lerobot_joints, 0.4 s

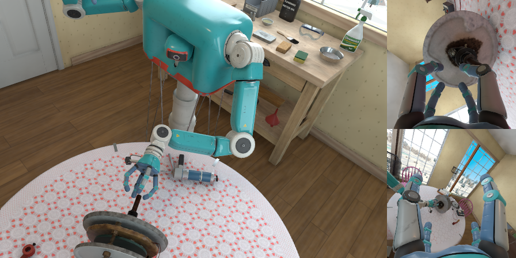R joints 54 51 5 124 102 -62 111, 379 -144 630, 31 95 -7, 91 -32 -27, 126, tips 0 -73 123, 72 0 123, 0 72 123, -72 0 123. L joints 20 32 -36 104 -38 -76 100, 555 337 189, 85 48 -20, 2 -42 -91, 43, tips 0 29 123, 29 0 123, 0 -28 123, -29 0 123. Torso joints 504. Camera 856 741 986, -56 -43 -70, -70 70 13
{"right_j1.pos": 53.8, "right_j2.pos": 51.3, "right_j3.pos": 4.7, "right_j4.pos": 124.4, "right_j5.pos": 101.9, "right_j6.pos": -61.7, "right_j7.pos": 111.2, "right_grip.pos": 100, "right_thumb_x.pos": 0.0, "right_thumb_y.pos": -72.5, "right_thumb_z.pos": 123.2, "right_index_x.pos": 72.4, "right_index_y.pos": 0.0, "right_index_z.pos": 123.3, "right_middle_x.pos": 0.0, "right_middle_y.pos": 72.4, "right_middle_z.pos": 123.3, "right_ring_x.pos": -72.4, "right_ring_y.pos": 0.0, "right_ring_z.pos": 123.3, "left_j1.pos": 20.2, "left_j2.pos": 31.8, "left_j3.pos": -36.3, "left_j4.pos": 103.9, "left_j5.pos": -38.2, "left_j6.pos": -76.0, "left_j7.pos": 100.2, "left_grip.pos": 34, "left_thumb_x.pos": 0.0, "left_thumb_y.pos": 28.7, "left_thumb_z.pos": 123.2, "left_index_x.pos": 28.6, "left_index_y.pos": 0.0, "left_index_z.pos": 122.7, "left_middle_x.pos": 0.0, "left_middle_y.pos": -28.1, "left_middle_z.pos": 122.7, "left_ring_x.pos": -28.8, "left_ring_y.pos": 0.0, "left_ring_z.pos": 122.8, "t1.pos": 504.1}

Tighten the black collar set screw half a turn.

{"right_j1.pos": 53.6, "right_j2.pos": 51.3, "right_j3.pos": 4.7, "right_j4.pos": 124.5, "right_j5.pos": 101.8, "right_j6.pos": -61.7, "right_j7.pos": 111.2, "right_grip.pos": 100, "right_thumb_x.pos": 0.0, "right_thumb_y.pos": -72.5, "right_thumb_z.pos": 123.2, "right_index_x.pos": 72.3, "right_index_y.pos": 0.0, "right_index_z.pos": 123.3, "right_middle_x.pos": 0.0, "right_middle_y.pos": 72.3, "right_middle_z.pos": 123.3, "right_ring_x.pos": -72.3, "right_ring_y.pos": 0.0, "right_ring_z.pos": 123.3, "left_j1.pos": 25.1, "left_j2.pos": 36.6, "left_j3.pos": -37.6, "left_j4.pos": 106.4, "left_j5.pos": -24.8, "left_j6.pos": -80.8, "left_j7.pos": 82.6, "left_grip.pos": 35, "left_thumb_x.pos": 0.0, "left_thumb_y.pos": 28.8, "left_thumb_z.pos": 123.3, "left_index_x.pos": 28.7, "left_index_y.pos": 0.0, "left_index_z.pos": 122.6, "left_middle_x.pos": 0.0, "left_middle_y.pos": -28.2, "left_middle_z.pos": 122.6, "left_ring_x.pos": -28.9, "left_ring_y.pos": 0.0, "left_ring_z.pos": 122.7, "t1.pos": 505.0}
